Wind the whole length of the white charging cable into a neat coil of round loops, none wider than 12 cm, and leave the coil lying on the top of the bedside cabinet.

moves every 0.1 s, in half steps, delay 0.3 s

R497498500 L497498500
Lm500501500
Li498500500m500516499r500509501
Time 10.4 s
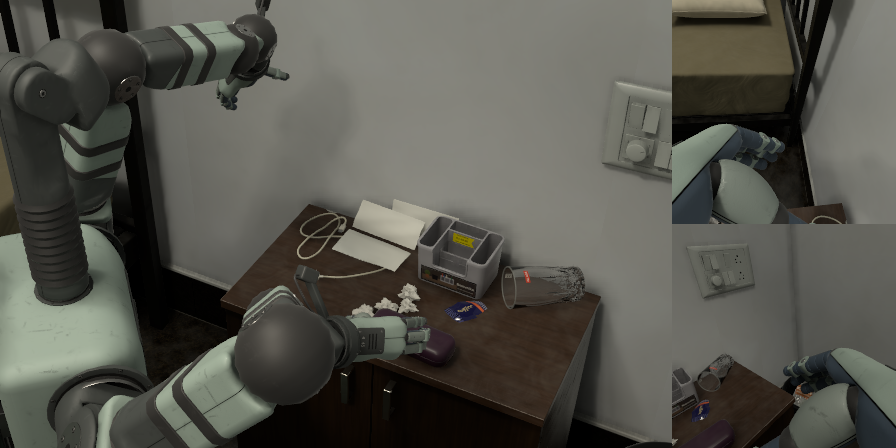C538 R518732492512559580599497487081t513490603i518589604m503590605r489590602e488661406 L468702603544566560588457482081t513510603i518411604m503411605r489410602e431645511

R500500500 L500500500i496500500m500537488r500536496
Li496500500m501547468r502554473
Li497500500m502536463r502545457
Lm501516473r502521462
Lm501504488r501504480
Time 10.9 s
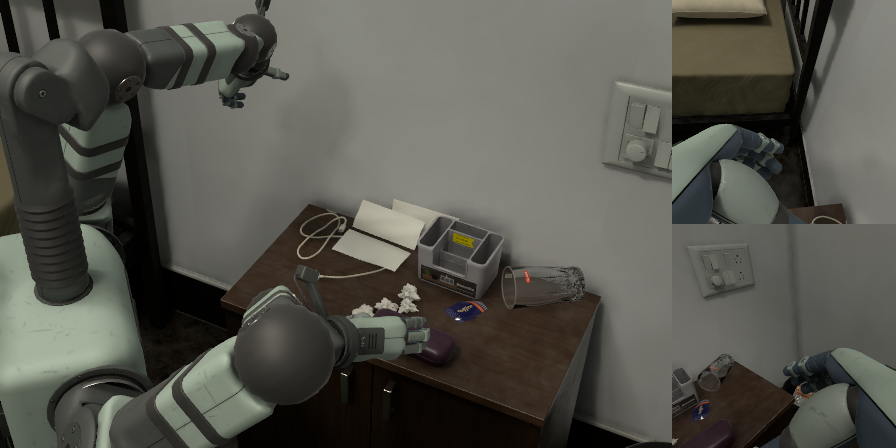C538 R519732492512559580599496487081t513490603i518589604m503590605r489590602e488661406 L468702603544566560589457483073t513510603i515411604m503438599r489433602e431645511

Lm500502494
Lm500500496r500500496
Rt506503501i500503499m500501500 Lm500500497r500499496
Rt531522501i501508497m500508499r500503499
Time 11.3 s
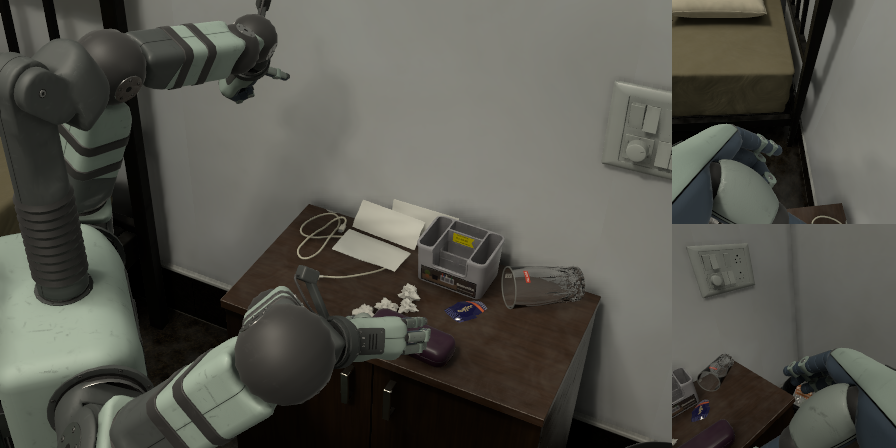C538 R519732492512559580599497487081t513490603i518589604m503590605r489590602e488661406 L468702603544566560589457482061t513511603i513411604m505463566r492467559e431645511

Rt549548489i503521488m500521494r499511496
Rt543570472i504527481m500528489r497524487
Rt510576460i504523481m500526486r496526483
Rt489554468i502514486m500519486
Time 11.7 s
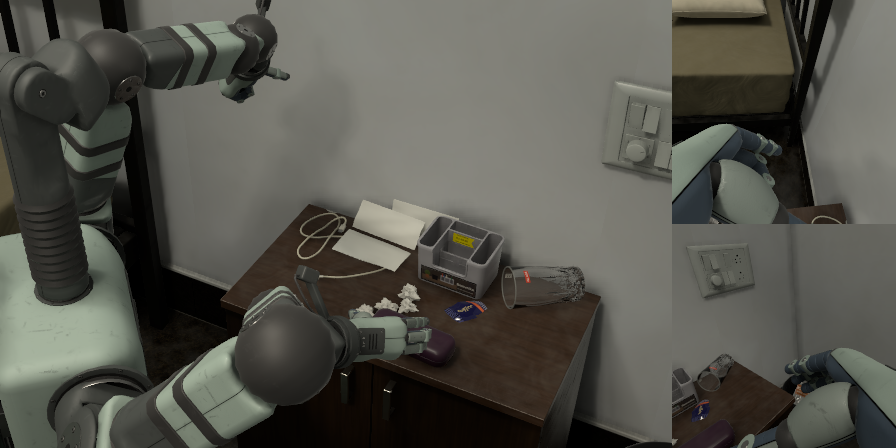C538 R519732492512559580599497487081t531500605i518594602m503594605r489592602e488661406 L468702603544566560589457482061t513511603i513411604m505463563r492466556e431645511

Rt482529483i501505494r498510491
Rt489511494m501505494r499504495
Rt493505498
R497502500 L497502500
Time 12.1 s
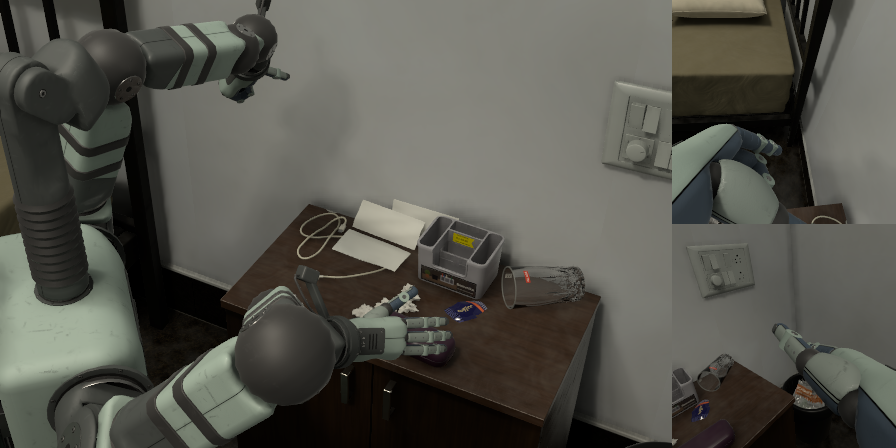C538 R519732492512559580599497487030t557580567i522619584m503625589r486619585e488661406 L468702603544566560589457483061t513511603i513411604m505463563r492466555e431645511

R497512500m500501500e500514500 L497512500e500514500
R499524498e500528500 L499524498e500528500
R500536500t501500500e502538499 L499536498e503538500
R500544500t499500500e505544504 L499546498e504540502
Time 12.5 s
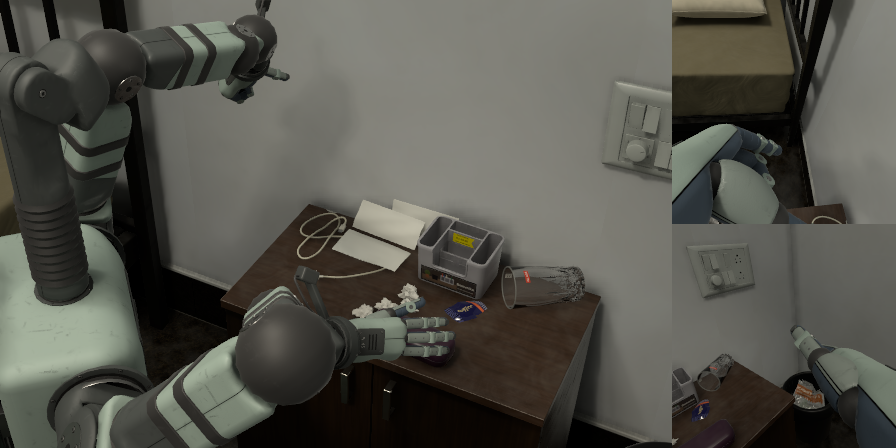C538 R518734492512559580599496487024t547587563i522618585m504629585r485621582e488662407 L467704603544566560588457482061t513511603i513411604m505463563r492466555e431646512

R497550500t501500500m500500499e508546504 L498550501e502542503
R497544500e504544502 L498542501e502542503
R497538500m500500499e502542499 L497538500e501542502
R499538498t499501500e500542500 L499538498e500542500
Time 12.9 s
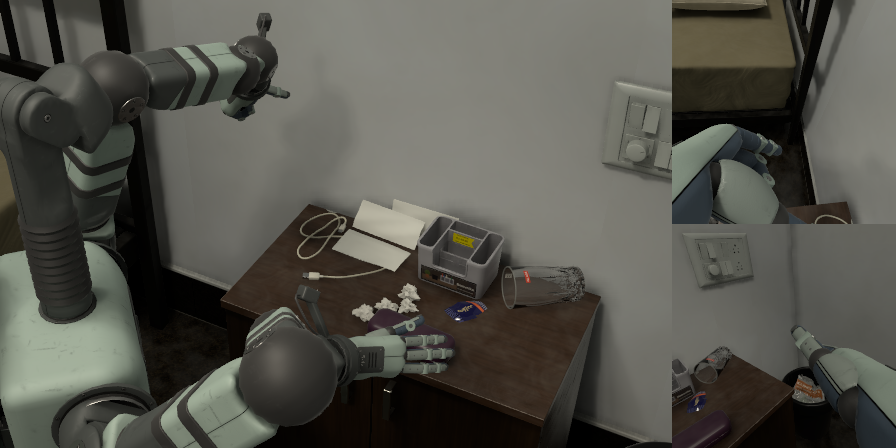C538 R519742492512559580599496487024t548587563i522618585m504629586r485621582e489668407 L468712603544567560589457482061t513511603i513411604m505463563r492466555e431652512

R500540500m500500501e502542499 L499540498e503542500
R500540500e503542500 L498540501e503542500
R497538500e503542500 L498538501e501540502
R497538500e500540500 L499538498e501540502
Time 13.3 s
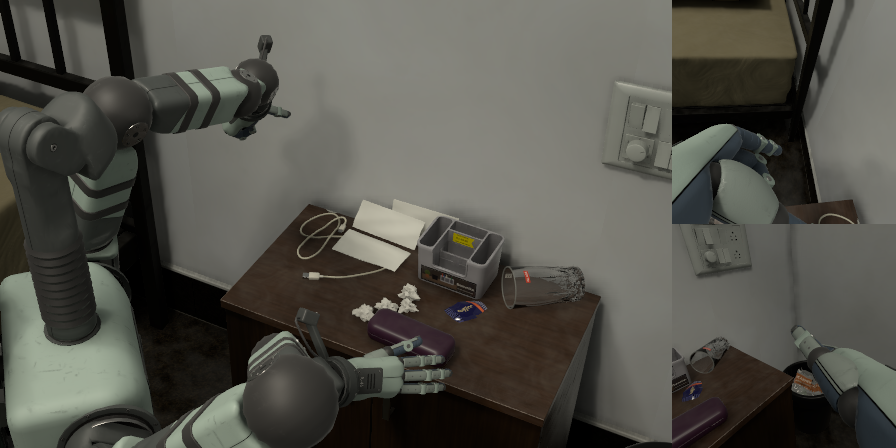C538 R519752492512559580599496487024t547587563i522618585m504629585r485621582e489680407 L468723603544566560589457482061t513511603i513411604m505463563r492466555e431663512

R500538500e500540500 L499538498e500540500
R500538500e502542499 L497538500e503540500
R497538500e502542499 L497538500e503540500
R497538500e500540500 L499538498e501540502
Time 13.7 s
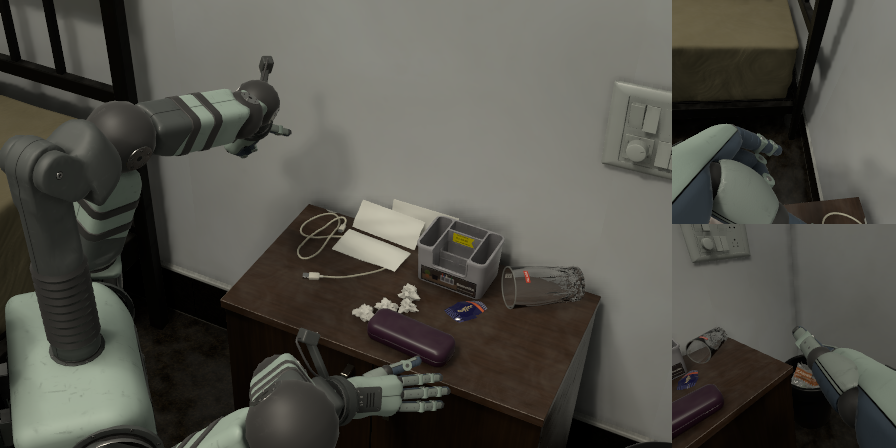C538 R519761492512559580599496487024t547587563i522618585m504629586r485621582e489689407 L468731603544566560589457482061t513511603i513411604m505463563r492466555e431672512

R500532500e496538498 L500534500e500542500
R500522500e493532493 L500522500e500538497
Re497516495 L497508500
hold
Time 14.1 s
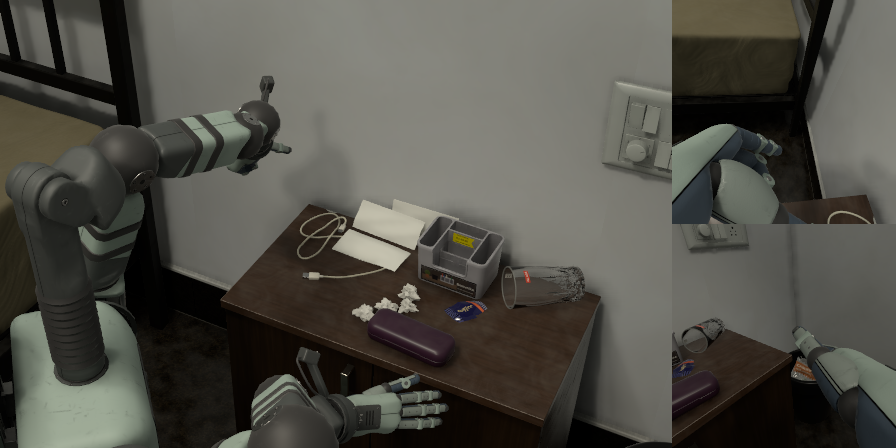C538 R518769492512559580599497487024t547587563i522618585m504629586r485621582e489695407 L468739603544567560589457482061t513511603i513411604m505463563r492466555e431679512

hold
hold
hold
R496498512502498503500 L501504502501504502500t500499500i500501500
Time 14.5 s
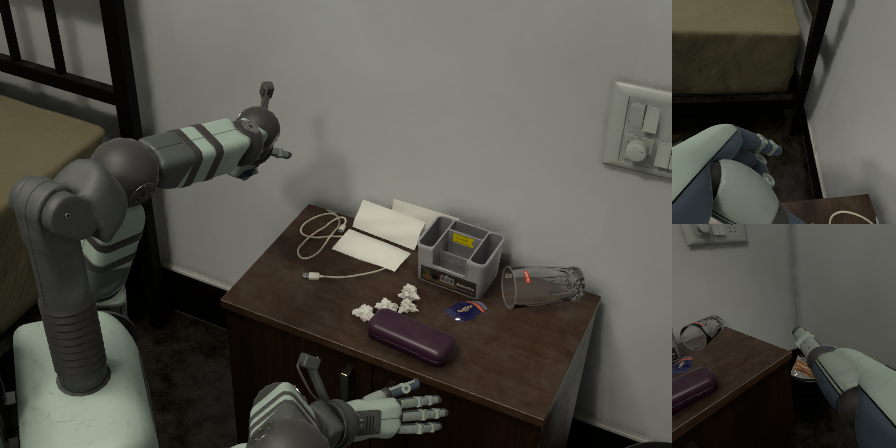C538 R519771492512559580599496487024t547587563i522618585m504629586r485621582e488699406 L467741603544566560588457482061t513511603i513411604m505463563r492466555e431683511

R494498526506496505500 L505510504502508503500t500496501i500504501m500500499
R493496549510494510500 L509518509502514506500t500499500i500501500
R492494569514490512500 L511524512503522508500t500497501i500502501
R489490586517488517500 L513530515504526509500t500495501i500505501
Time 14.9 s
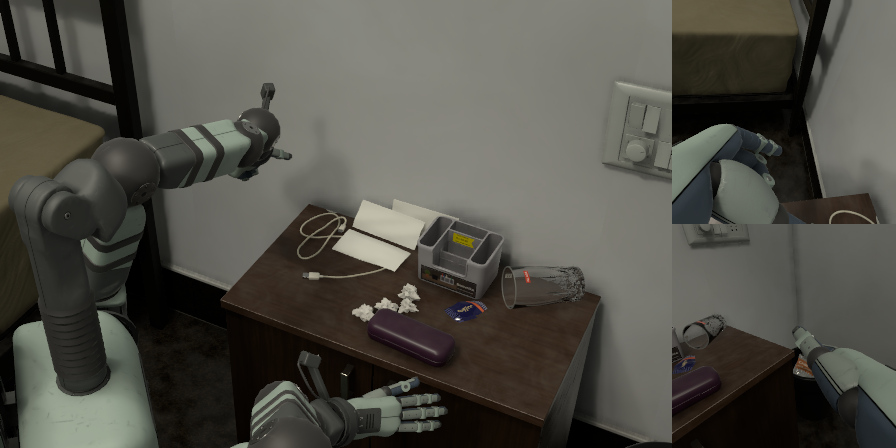C538 R518770495510557581599499489024t547587563i522618585m504629586r485621582e489700407 L468742604545567559589458480058t513509604i513413604m505463563r492466555e431683512

R488490594519486521500 L514532517505528511500
R485490598521486520500 L515534519506530513500t500492502i500509502m500500499r500500498
R485490598521486520500 L517534517506530513500t500498500i500501500m500500501r500500501
R487490600519486521500 L517534517506530513500t500496499i500503499m500500501r500500501
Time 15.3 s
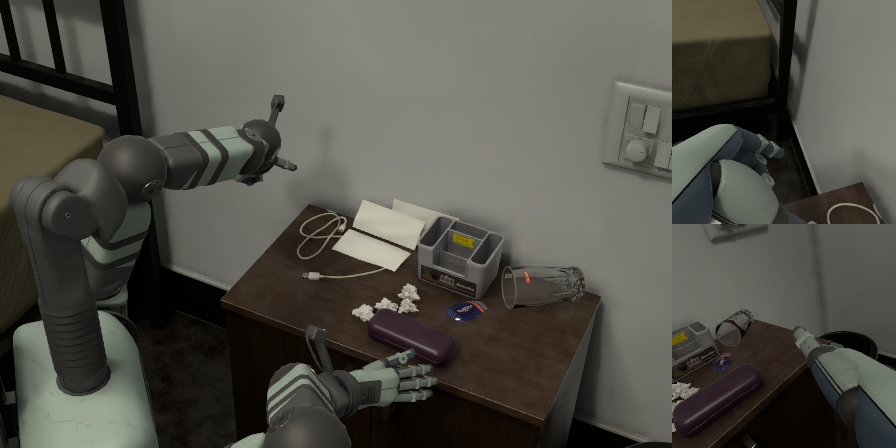C538 R516769513496548588599512498024t547587563i522618585m504629586r485621581e494704415 L471748607551569552586466462051t513504605i513418606m505463562r492466555e434684515

R487490600520486522500 L517534517506530513500t500494499i500505499r500500501
R487490600522486521500 L517532517505530511500t499491499i499508499
R488490598521486520500 L517532517505530511500t499490500i499510500
R487490600521486520500 L517534517508530511500t500489500i500511500
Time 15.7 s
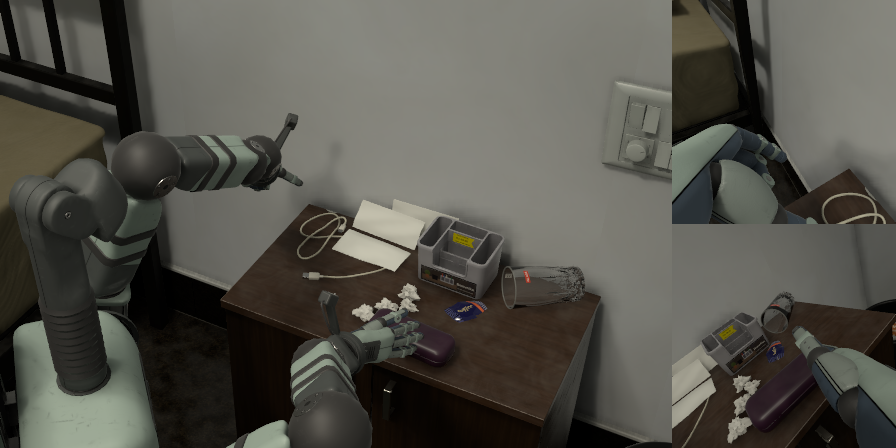C538 R513766535480532593596527511024t547587563i522618585m504629586r485621581e500711427 L476756611554572543578477442043t513499605i513423605m505463562r492466556e438685519

R488492598521486520500 L517534517508530511500t500490500i500511500
R488492598519486521500 L517532517505530511500t500491500i500511500
R487492597519488521500 L517532517505532511500t500492500i500510500
R491498589517490517500 L519532516506532513500t500491500i500510500
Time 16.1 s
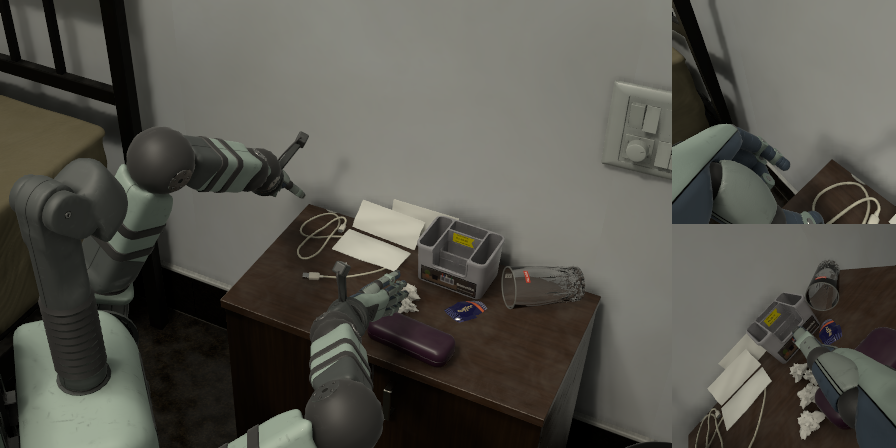C538 R510764558467513593589538526024t547587563i522618585m504629586r485621581e503722441 L480764614557575534564486424024t512486605i513436605m505463563r492466556e442687525

R501510578514492512500 L519532516506530513500t500497500i500506500
R509522565509496509500 L516528516505526511500t500496500i500506500
R515530553505498504500 L514524512504522509500t500496500i501506500
R517530542 L510516508505516507500t500495500i501506500
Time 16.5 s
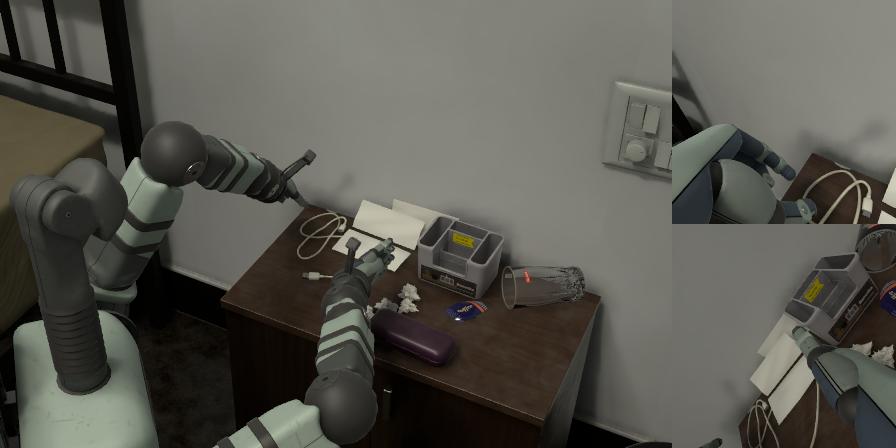C538 R508763576459498591581545538024t547587563i522618585m504629586r485621581e501731453 L483771618556579525547494412011t512478605i513446606m505463563r492466556e444689531

R516530533 L506510505502512503500t500495500i501506500
R510520522 L501504502501506502500t500495500i501506500
R506512513 Lt500495500
R502504506 Lt500494500
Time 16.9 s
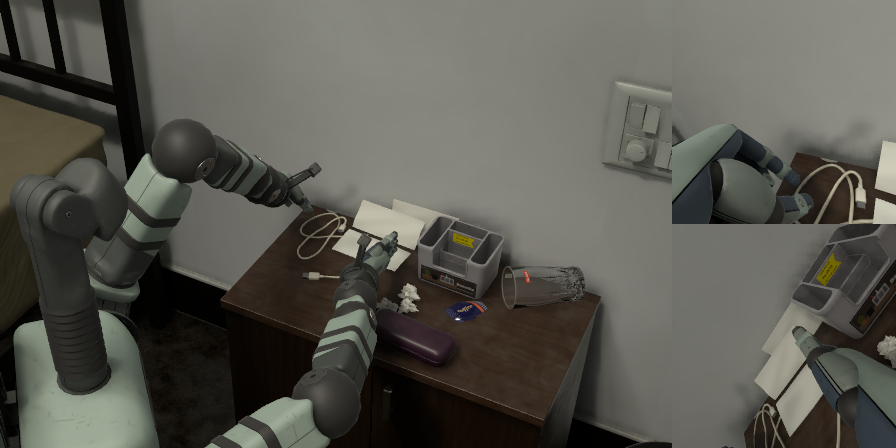C538 R511770587457494590579546541024t547587563i522618585m504629586r485621581e497743465 L486776620554582519534500406003t512474605i514453606m505463563r492466556e447692537

Lt500494500
Lt500494499
Li500504499m500500499r500500499
R500498497 Li500503499m500500498r500500498
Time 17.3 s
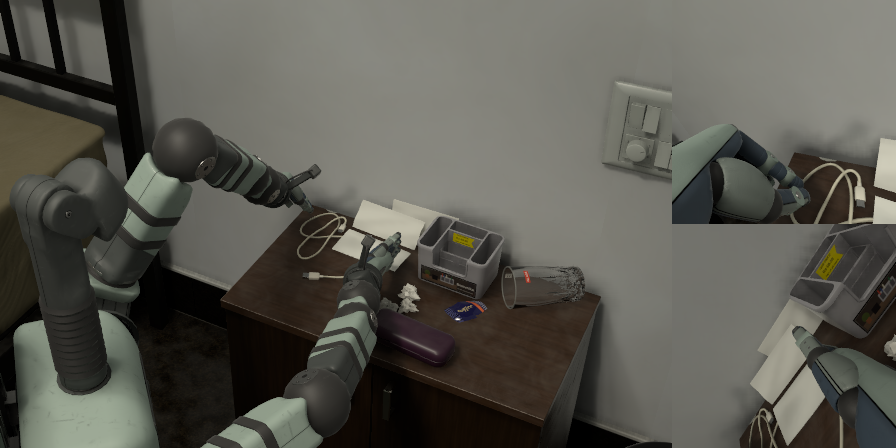C538 R512772590457494590579545541024t547587563i522618585m504629586r485621581e494748470 L486777621554582518532500405000t512469605i515459605m505463563r492466556e447692538

Lt501496498i501504498r500500498
L499496498t501495498i501505498m500500497r500500498
R499498496 Lr500500498
L500496497m500500497
Lr500499498
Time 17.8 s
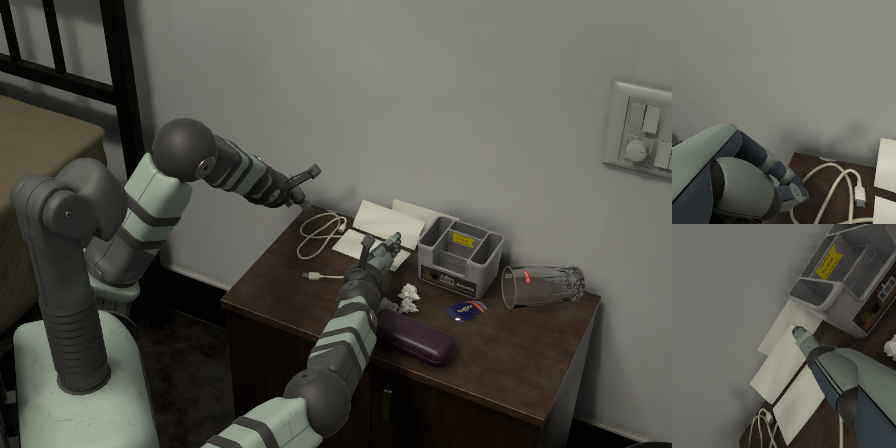C538 R512773590457494590579545541024t547587563i522618585m504629586r485621581e494748470 L486777621554582518532500405000t512467605i515458605m505463560r492466553e447692538

Lt501496499i501504499
hold
R500498500 L503502500
R502502499 L511512502
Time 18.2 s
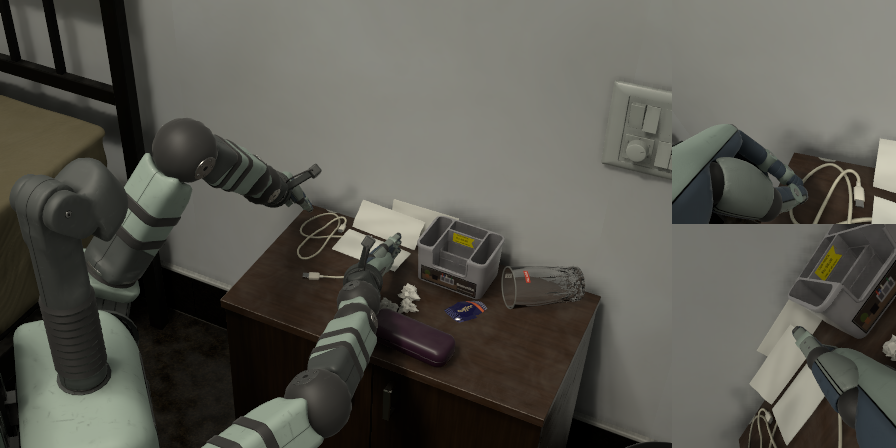C538 R512773590457494590579545541024t547587563i522618585m504629586r485621581e494748470 L487776620554582518532500405000t512467604i514458605m505463558r492465551e447692538

R504508499 L521526505
R507510500 L532538507
R506512501 L535544508t500496498
R506514498 L530540508
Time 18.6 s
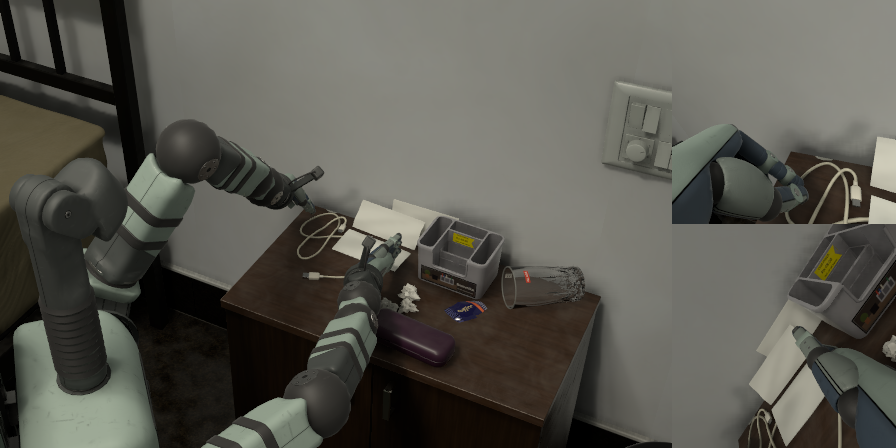C538 R513773590457494590579545541024t547587563i522618585m504629586r485621581e494748470 L488778621554582518532500405000t512467605i515458605m505463557r492465551e448693539

R506514498 L519532506
R502512499 L508524501i500503499
R500510500 L502518499t501496499
R499508498 L499512498e513514501
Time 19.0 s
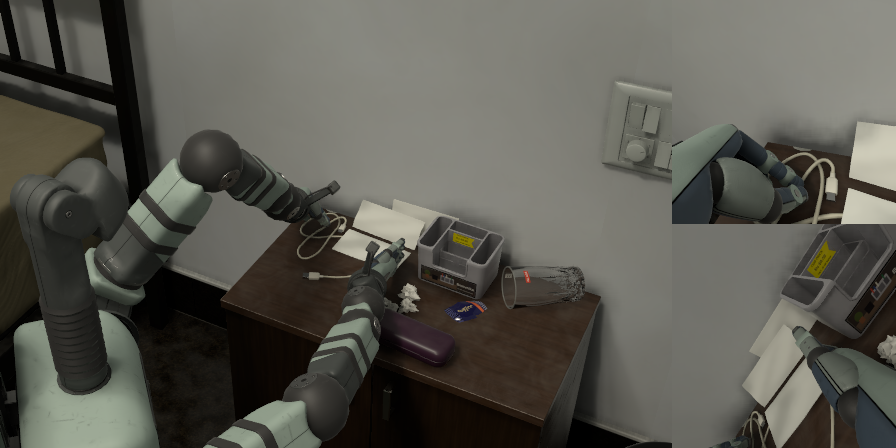C538 R514777590457494590579545541024t547587563i522618585m504629586r485621581e493752471 L496789623554582518532500405000t512467604i515458605m505463557r492465551e456701544

R499504498 L499506498
R499502498
Rr499501500
R499500498500500503500r498501500 Lt500497499
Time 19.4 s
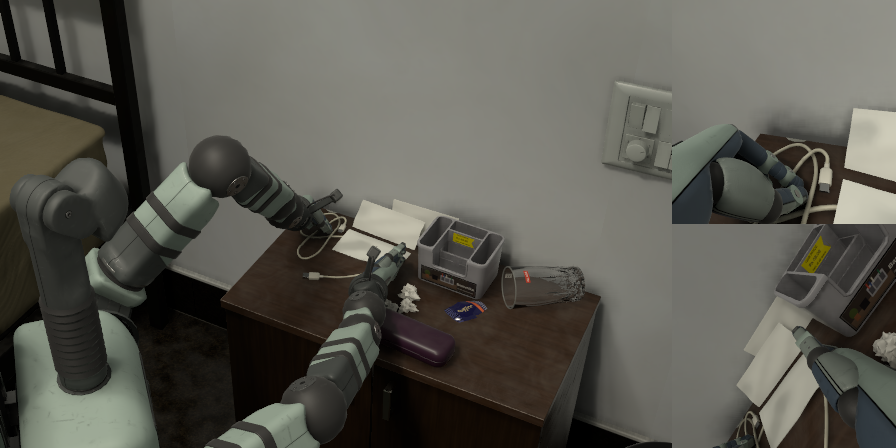C538 R514779590457494590579545541024t547587563i522618585m504629586r486621582e492753471 L496792623554582518532500405000t512467604i515458605m505463557r492465551e458703544

Li501502499
Rr497501499
R499500498r496500500
R497502500r496499501 L499504498t500498499i500501500
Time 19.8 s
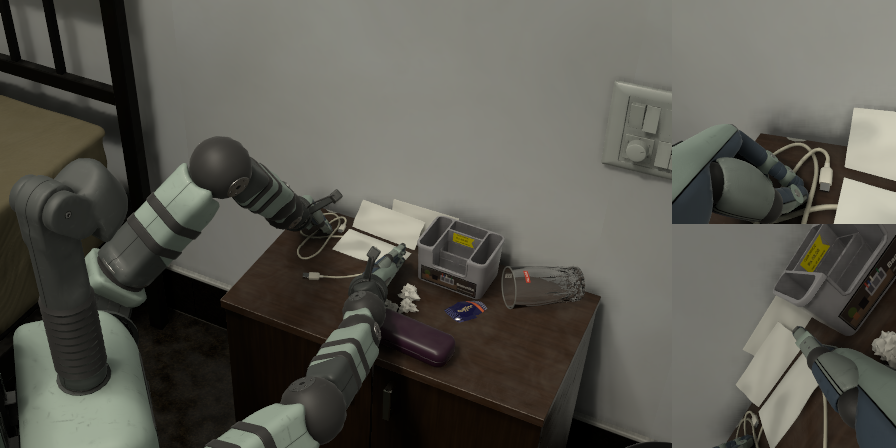C538 R514779590457494590579546541024t546587563i522618585m504629586r488621583e492753472 L496792623554582518532500405000t513467604i515458605m505463557r492465551e458704544

R497504500 L499506498
Rr495502497 Lt500496498i500501499m500500501r500501501
Rr494503496 Lt500494498i501504498m500500499r500500499
Lm500500498r500500498
Rr493502497
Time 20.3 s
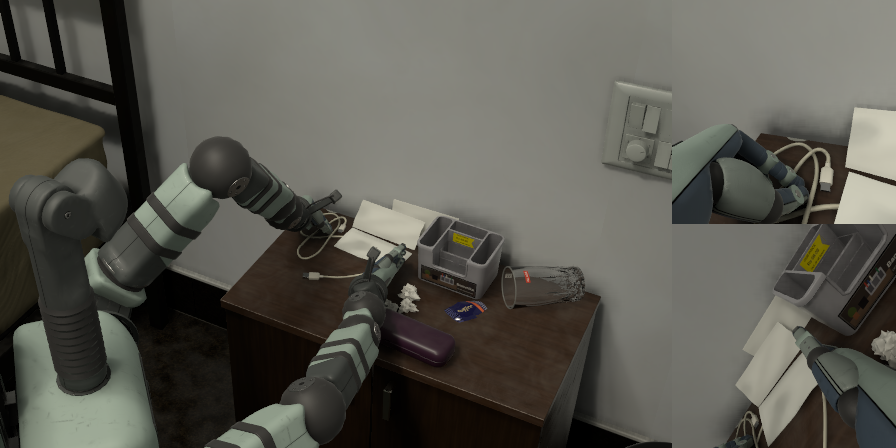C538 R514779590457494590579546540024t546587563i522618584m504629586r488620584e492754472 L496792623554582519532500405000t513468604i515459605m505463557r492465551e458704544

Rr493501498 Lt499495498i500503498m500500498r500499498
Li500502499
Rr492502496 Lt499496498
Rr492503495 L499502498t499499499i500498500m500500502r500501502
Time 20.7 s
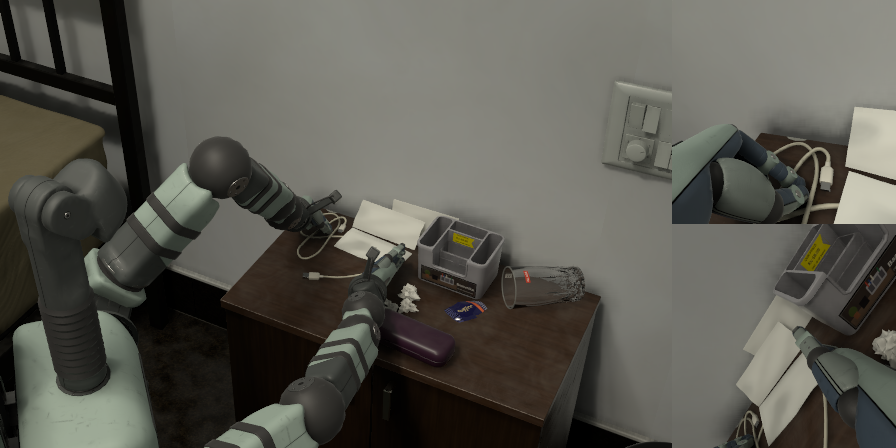C538 R514779590457494590579545541024t546587563i522618584m504629586r487621583e492754472 L496792623554582518532500405000t514468604i516460605m505463556r492465549e458704544

Lt498502500i499493501m500500505r500501505
Rr492502497 L496502498t498507501i499487502m500500505
Ri500502497r491501497 L493502497498498501500t498504500i499490501m500500505r500501505
L493502497t497507501i498490500
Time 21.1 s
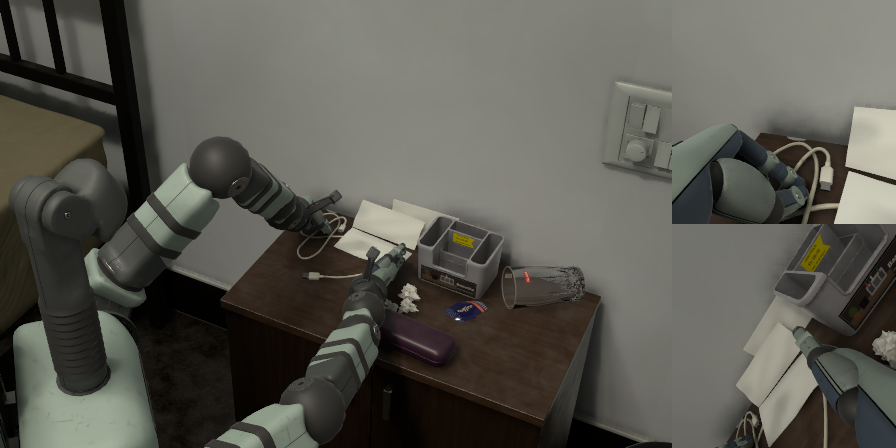C538 R514779590457494590579545541024t546587563i522618584m504629586r487621582e492754472 L496792623554582518532500405000t514468603i516459605m505463557r492465550e458704544

Rr491502497 L493502497t497504501i499494499m500500502
Rr491503496 L491502497t498505502i498491498
L491502497t498502501i498494498
Rr491502497 L493502497t497506501i497493498
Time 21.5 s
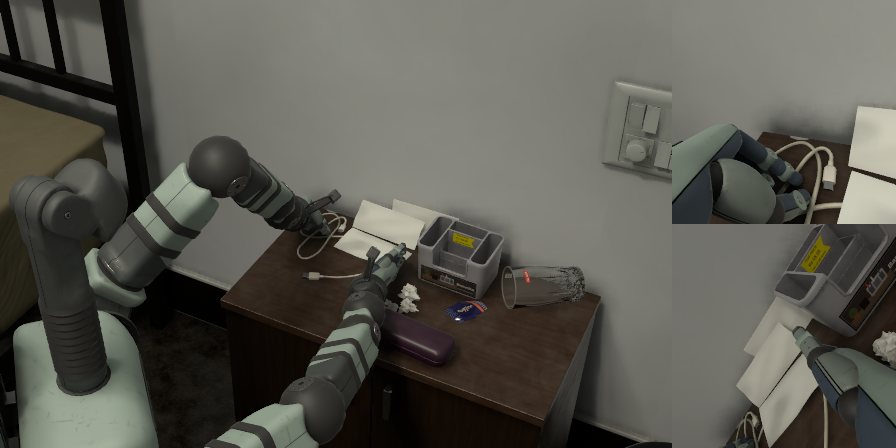C538 R514779590457494590580545541024t546587563i522618584m504629586r486620582e492754472 L495792623554582518533500406002t513472604i515452606m505463562r492466555e458703544

L493504497t497506501i497494499
L492504499500498503500t497510501i498491500
L493502497t496510500
L493502497t495513499i498491500
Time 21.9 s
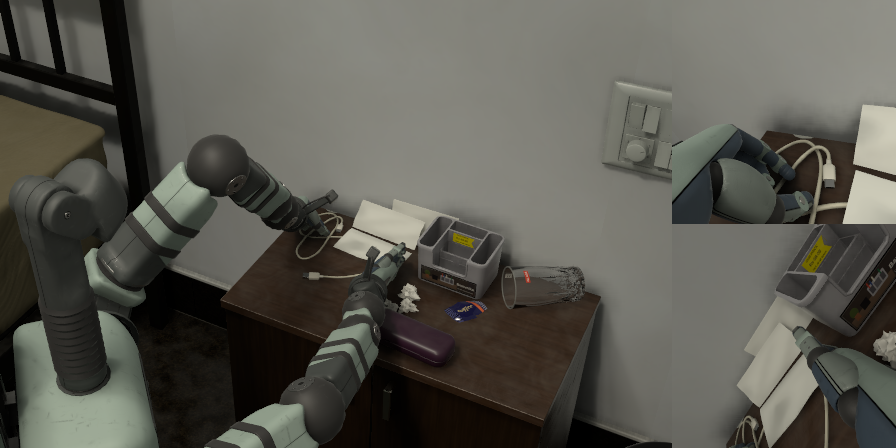C538 R514779590457494590580545541024t546587563i522618584m504629586r486621582e492754472 L494792623554582518533499406008t514474605i513445603m505463562r492466555e457703544

L492504496t496509499i499495500
Rr491503496 L492504496t496511499i499493500
L491504494t496509500i499494501
Rr491503495 L489502488498502501500t496512499i499490501
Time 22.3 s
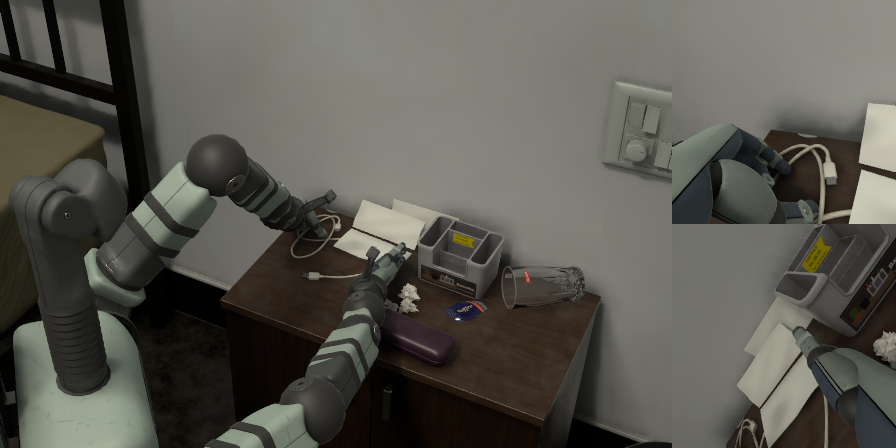C538 R514779590457494590580545541024t546587563i522618584m504629586r485621583e492754472 L492792623553583519534500406021t513483605i512437604m505463562r492466555e457703544

Rr491504494 L486504480500506503500t497514499i500487501
L482504471501512502500t497516498i500485499
L480504465500514500500t498517497i500484498
Rr491504494 L481502462500514500500t498514498i501488498
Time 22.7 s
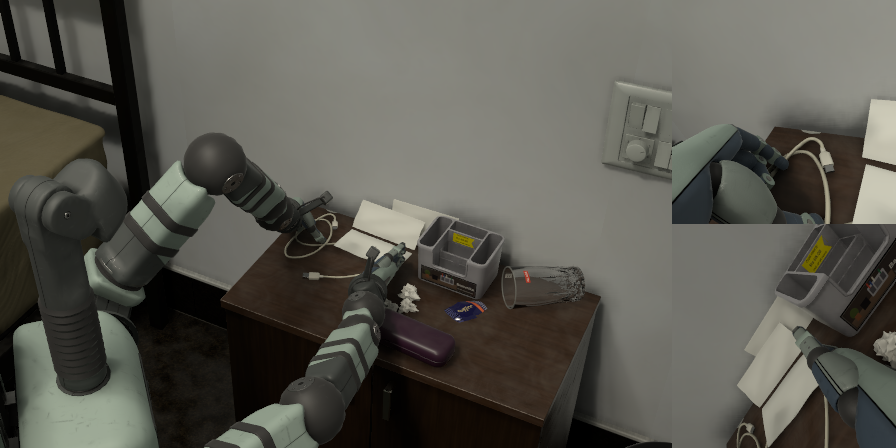C538 R514779590457494590580545541024t546587563i522618584m504629586r485621583e492754472 L491792621553583518533499405034t511493604i512429605m505463562r492466555e456702543

L481502462500514500500
Rr491504493 L481500462500514500500t499504500i501497500
L484498467498514501500t501495502i500506502
L488498476500510500500t501487503i499513503m500500498r500500498
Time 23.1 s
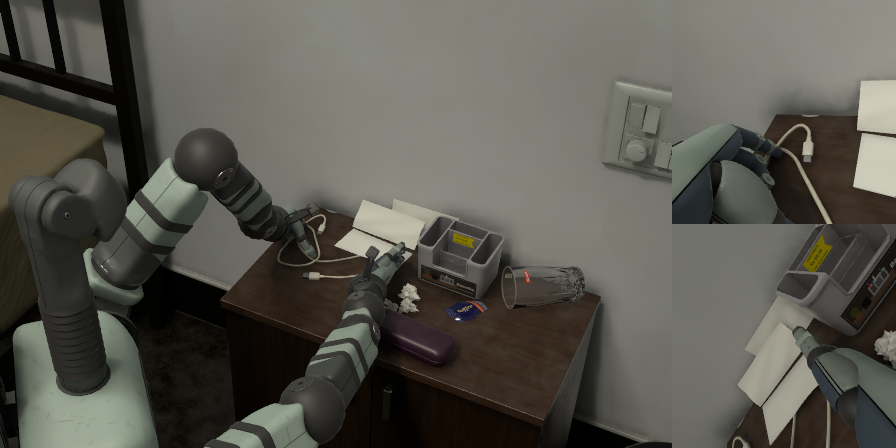C538 R514779590457494590580545541024t546587563i522618584m504629586r485622582e492754472 L487792613555583513523500403058t511509603i513413604m505463562r492466555e453698542

L492500486500506500500t502486502i500514502m500500497
Rr491503494 L497500492r500500497
Rr491504493 Lm500500497
Rr491504494 Lt499496500i499504500r500500498
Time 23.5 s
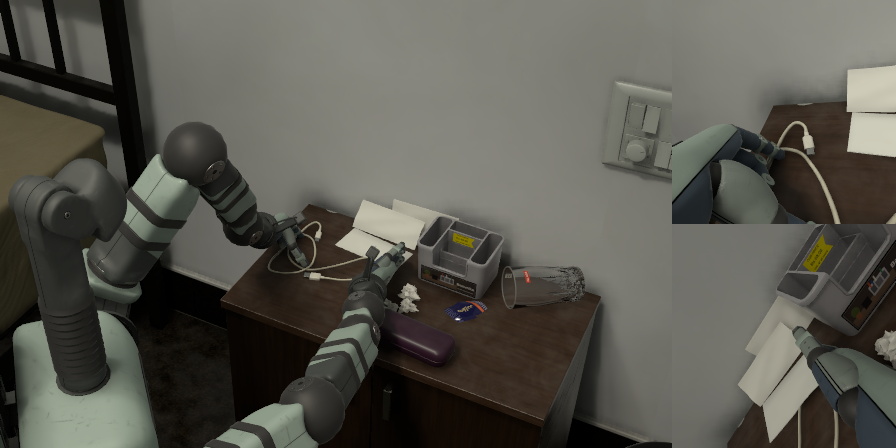C538 R514779590457494590579545541024t546587563i522618584m504629586r485622583e492754472 L484792607555583508514500401046t513501605i513421606m505463560r492466554e450695541

Rr491504492 Lt499498500m500500497r500500498
Lt499499500i499502500
L500502497500504500500t499501500i499501500r500499499
Rr490504492 L498502494500508500500i499500500m500500501
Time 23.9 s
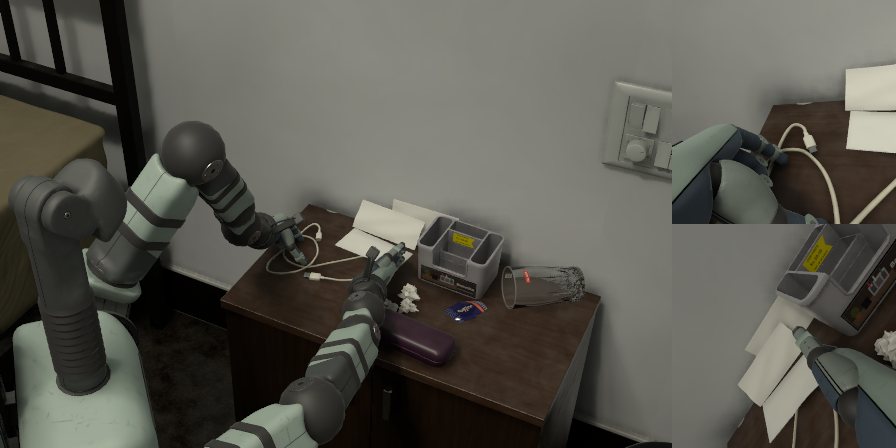C538 R514779590457494590580545541024t546587563i522618584m504629586r485621582e492754472 L484792607555583508514500401039t514496605i513425606m505463557r492466551e449695541

Rr490505491 L498502490500516500500i500499500m500500502r500499501
Rr490506491 L497502485500524500500t499502500r500500502
Rr490506491 L496500483500528500500m500500502
Rr491503496 L497500482500530500500t498502499m500500502
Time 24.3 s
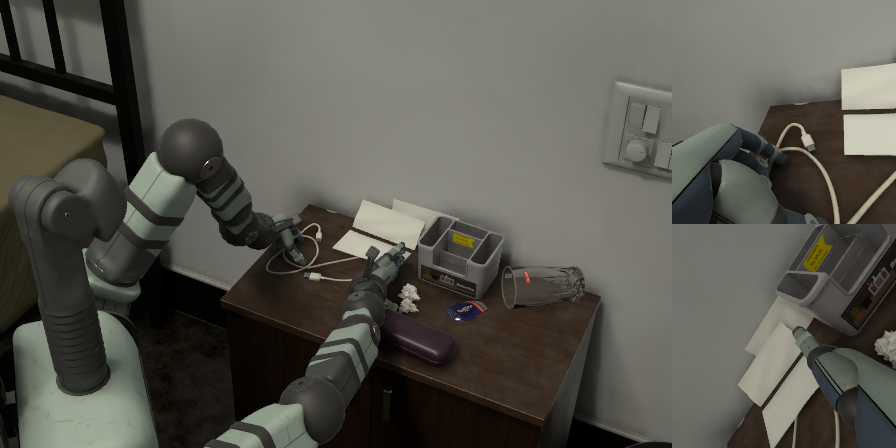C538 R514779590457494590579545541024t546587563i522618584m504629586r485621581e492754472 L484792606556583505509500400040t514496605i513424606m505463557r492465550e448694541

L497500482500530500500r500500501
L497500482500530500500i500501500
Rr490504494 L497500482500530500500
L497500482500530500500
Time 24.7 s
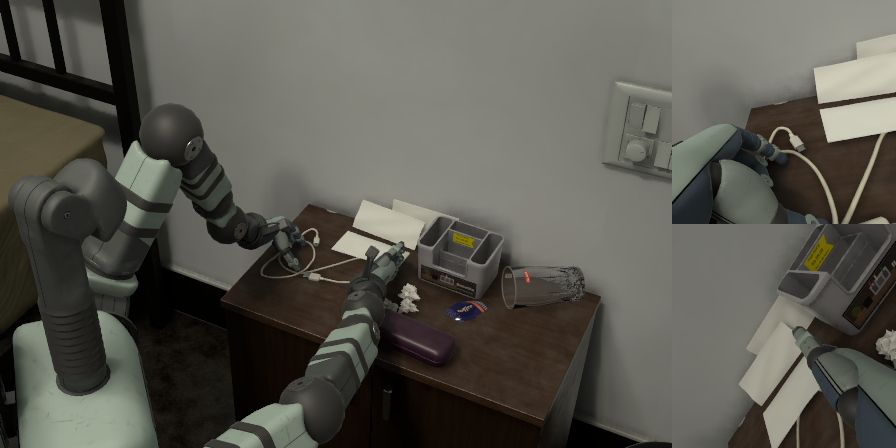C538 R514778591457494590579545541024t546587563i522619584m504629586r485622580e492754472 L483792602555583494488500401041t514497605i513424606m505463559r492466552e441692549

Rr491504494 L497498482500532500500
Rr491503495 L496498483500532500500m500500501
Rr491503496 L499500484500530500500r500501501e489510522
L500500486500532500500e508512514
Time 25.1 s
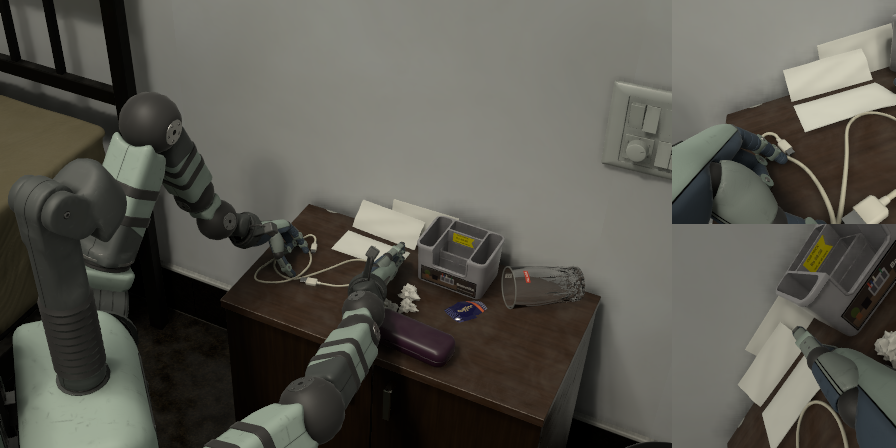C538 R514779590457494590580545541024t546587563i522619584m504629586r485622581e492754472 L482792598552583481466500406041t513497605i513424606m505463560r492465553e432692556

L500500486500534500500e503514518
Rr490504494 L502500486500532500500
L502498486500534500500
Rr490504493 L502498486500534500500
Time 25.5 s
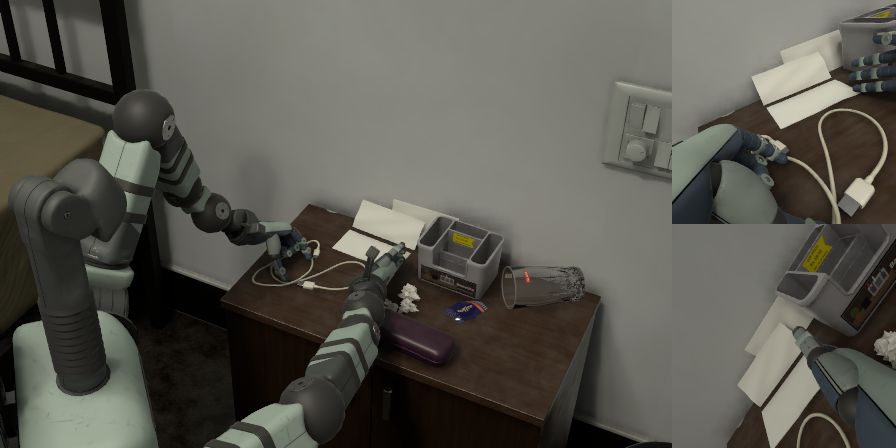C538 R514779590457494590580545541024t546587563i522619584m504629586r485621583e492754472 L482792594546583469444500417041t513498605i513424606m505463561r492466554e429694561

Rr490503494 L504500488500534500500
L505500487500534500500
L504500485500534500500
L504500485500534500500
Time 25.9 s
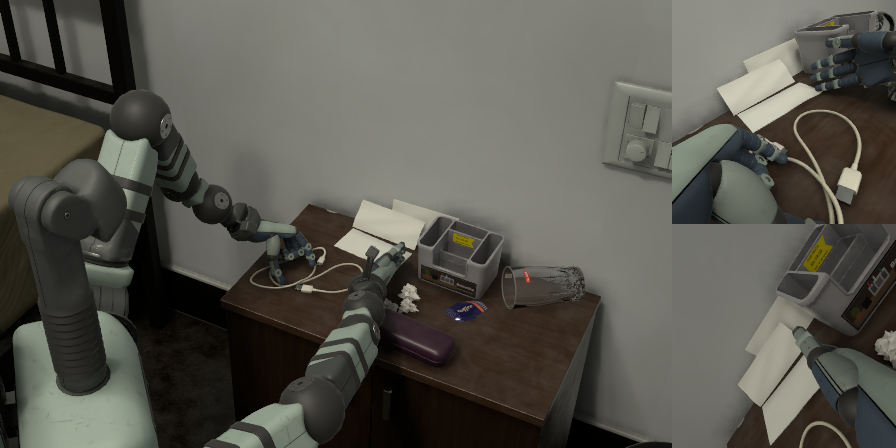C538 R514779591457494590580545541024t546587563i522619584m504629586r485622582e492754472 L482792591537583458425500434041t513498605i513424606m505463561r492466554e427697566

L504500485500534500500
Rr490504492 L505500487500534500500
L505500487500532500500
L506500488500532500500
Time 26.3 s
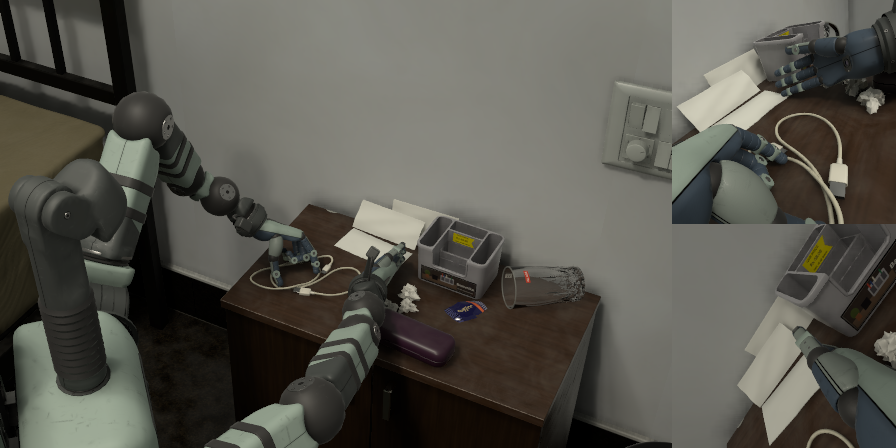C538 R514779590457494590580545541024t546587563i522619584m504629586r485621583e492754472 L483792587523583449409500459041t513498605i513424606m505463561r492466554e427701571

Rr490504492 L506500488500534500500
Rr491505491 L506500488500532500500
L506498491500524500500t500503500i500496499m500500502r500500502
L504500492500516500500i500495499
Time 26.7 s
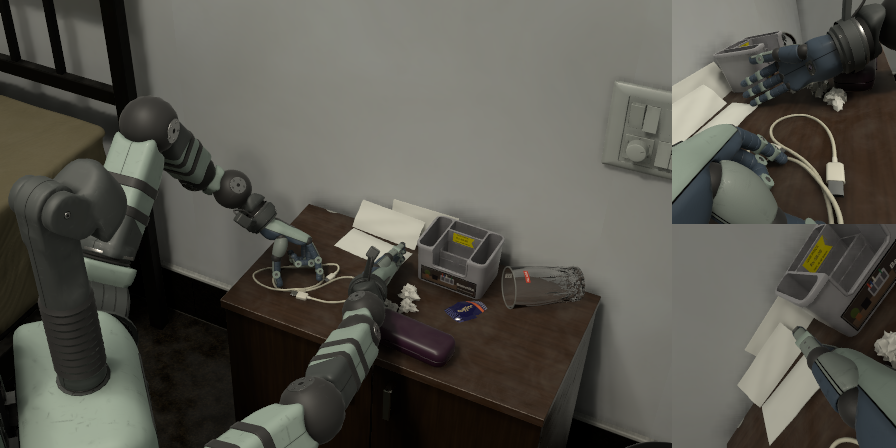C538 R514779590457494590580545541024t546587563i522619584m504629586r485621583e492754472 L484792585509583445401500483041t513498605i513424606m505463561r492466554e428705574

Ri500501499r490504490 L502500496500510500500
Li500499500
Rr490505489 Lt500501500
Ri500501499r491503492
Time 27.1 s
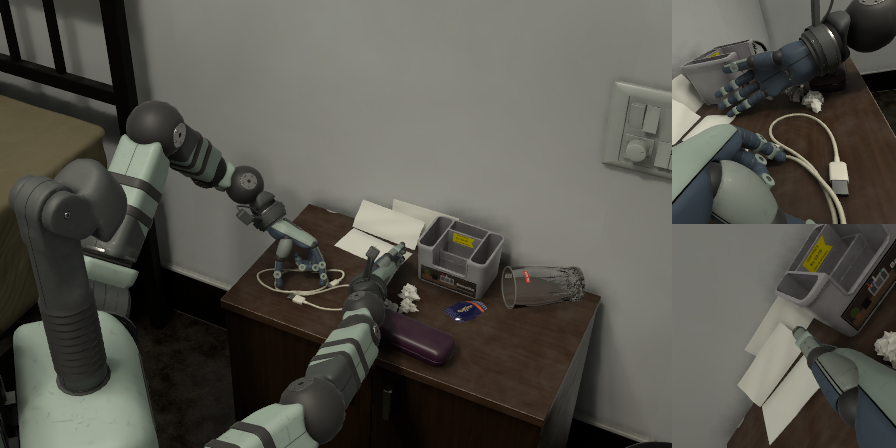C538 R514779590457494590580545541024t546587563i522619584m504629586r485621583e492754472 L485792584502583445400500496045t513500605i513421605m505463562r492466556e430707575

Ri500501499r491503493
hold
Ri500501499r491503495
Rr491504496
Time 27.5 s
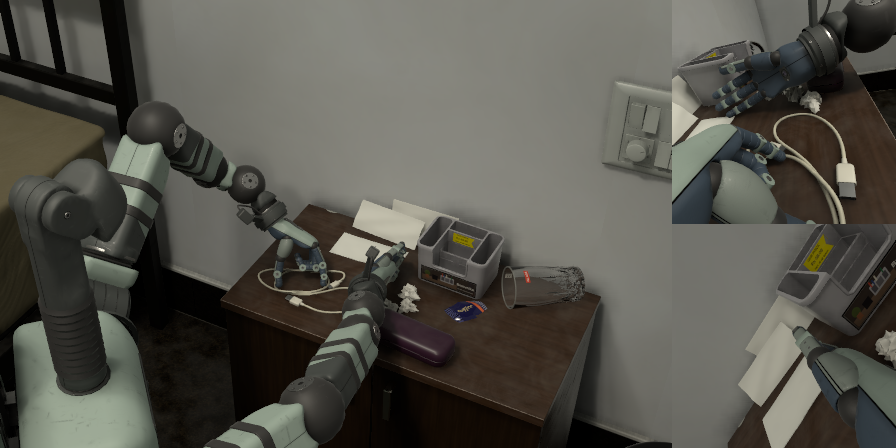C538 R514779591457494590579545541025t546587563i522620582m504629586r485621579e492754472 L485792584501583444400500497046t513501605i513420605m505463562r492466556e430707576

Rr491504497
Rr491503497 L499498498t500497500i500503500
Rr491503496 Li500504501r500500499
Rr491503496 L500496500t500492501i500509501m500500497r500500498
Rr491503496 Lt500493500r500500497
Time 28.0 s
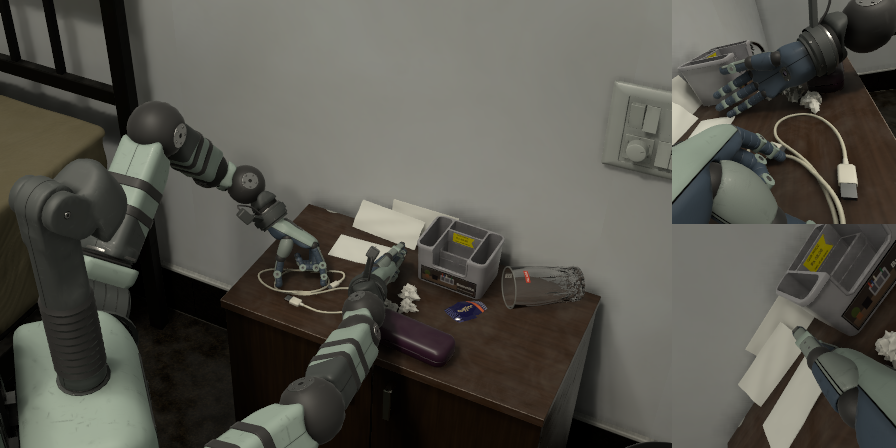C538 R514779590457494590579545541025t546587563i522621581m504629586r485621580e492754472 L485792584501583444400500497046t513501605i513420605m505463562r492466556e430707576

Rr491503496 L499496498t500501500i500498500m500500501r500500501
Rr491503496 Lt500500499i500498499m500500502
R499506498500500503500r491502498 Lt500501500i500499500r500500502
Rr491503497 Lt500494500i500506500m500500498r500499498
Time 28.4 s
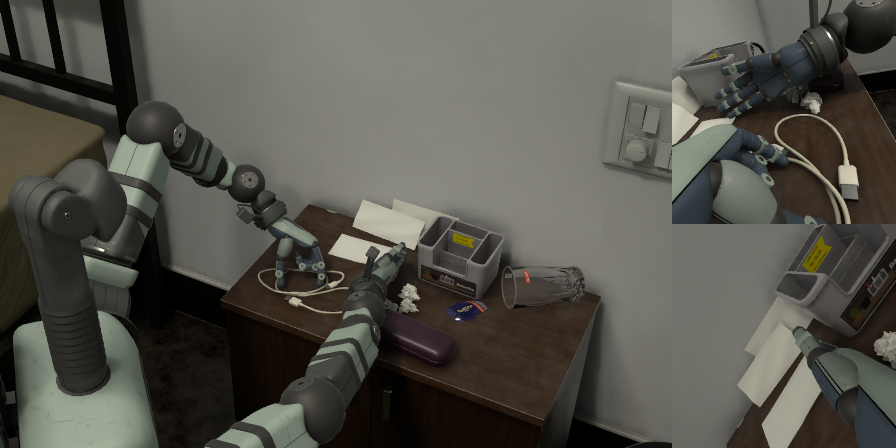C538 R514779590457494590580545541025t546587563i522621581m504629586r485621581e492754472 L485792584501583444400500497035t513494605i513429606m505463560r492466554e430707575

Lt500499500i500500499m500500501r500499500
R498502497r491504494 L500496500t500498500i500500499m500500501
R498490497r491501497e500492500 L500482500t500502500r500500501e502488503
R499472498e498474501 L500466500i500499500e502470503
